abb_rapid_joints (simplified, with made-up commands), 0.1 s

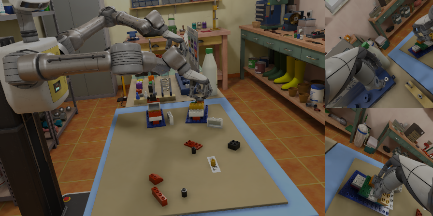R joints 89 31 -91 88 55 -74 99, 759 -14 83, 0 0 -100, 97 -25 0, 13, tips 16 30 123, 18 70 124, 7 48 67, -12 46 60. L joints 97 77 -92 114 74 -53 55, 684 273 228, 0 0 -100, -98 21 0, 44, tips 14 -21 134, 26 -81 135, 7 -81 135, -11 -44 71. Torso joints 674. Base. Camera 575 -1170 520, 0 93 -37, 99 -4 -9
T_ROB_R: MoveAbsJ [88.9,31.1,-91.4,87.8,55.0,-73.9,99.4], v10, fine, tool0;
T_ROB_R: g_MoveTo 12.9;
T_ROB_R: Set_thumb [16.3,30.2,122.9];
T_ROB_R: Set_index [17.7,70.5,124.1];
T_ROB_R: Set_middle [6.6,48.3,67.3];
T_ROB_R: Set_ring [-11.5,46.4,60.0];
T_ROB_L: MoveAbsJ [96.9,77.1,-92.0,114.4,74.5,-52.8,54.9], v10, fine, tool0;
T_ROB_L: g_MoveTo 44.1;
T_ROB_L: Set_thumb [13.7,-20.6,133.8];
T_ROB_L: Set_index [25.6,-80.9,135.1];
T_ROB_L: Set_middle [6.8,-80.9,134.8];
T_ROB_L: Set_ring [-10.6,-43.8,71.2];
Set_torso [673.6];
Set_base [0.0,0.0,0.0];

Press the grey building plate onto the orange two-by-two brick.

T_ROB_R: MoveAbsJ [88.7,31.0,-91.4,87.7,54.9,-73.8,99.4], v10, fine, tool0;
T_ROB_R: g_MoveTo 0.0;
T_ROB_R: Set_thumb [17.3,51.3,115.0];
T_ROB_R: Set_index [21.3,50.5,114.2];
T_ROB_R: Set_ring [-11.5,46.5,59.9];
T_ROB_L: MoveAbsJ [96.9,77.0,-92.0,114.4,74.5,-52.8,54.8], v10, fine, tool0;
T_ROB_L: g_MoveTo 43.9;
T_ROB_L: Set_thumb [13.4,-20.0,133.8];
T_ROB_L: Set_index [25.8,-81.5,135.2];
T_ROB_L: Set_ring [-10.7,-44.1,70.5];
Set_base [-0.1,-0.1,0.0];
